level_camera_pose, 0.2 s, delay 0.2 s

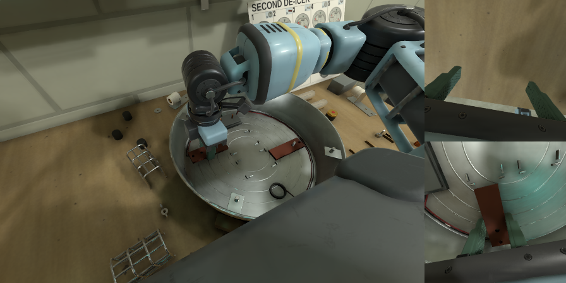R -14 375 270, 0 100 1, 45 1 -90, 33. L -465 264 -58, 1 100 0, 90 -1 43, 110. Base. Head -26 52. Camera 413, 0 78 62, 100 0 0
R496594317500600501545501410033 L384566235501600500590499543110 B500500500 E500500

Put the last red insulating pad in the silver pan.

R496596317500600501545501410001
